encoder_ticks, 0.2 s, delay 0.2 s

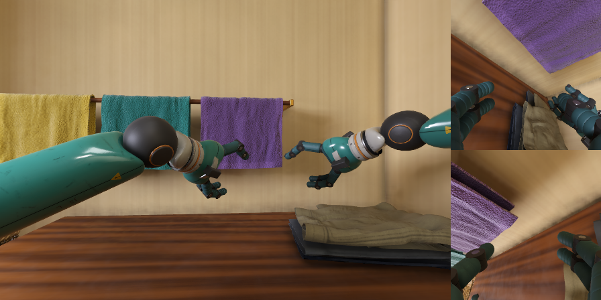R joints 76 75 -52 91 -110 18 -26, 730 -251 945, 82 45 -36, 7 -69 -72, 79, tips 0 -49 146, 12 47 147, -12 47 147. L joints 72 30 -38 100 -163 47 1, 668 -54 943, 79 -55 -27, -15 -59 79, 79, tips 0 49 145, 12 -47 146, -12 -47 146. Torso joints 395. Base. Head -4 0. Camera 187 -6 994, 100 -7 0, -7 -100 0
2914,2897,1462,3080,802,2253,1756,79,0,-49,146,12,47,147,-12,47,147,2868,2394,1618,3186,190,2586,2063,79,0,49,145,12,-47,146,-12,-47,146,395,0,0,2048,2001,2047

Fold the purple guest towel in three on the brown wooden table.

2979,2896,1303,3045,889,2034,1717,80,0,-48,146,12,47,147,-12,48,147,2826,2389,1665,3119,193,2419,2012,79,0,49,145,12,-47,146,-12,-47,146,396,0,0,2048,2001,2049
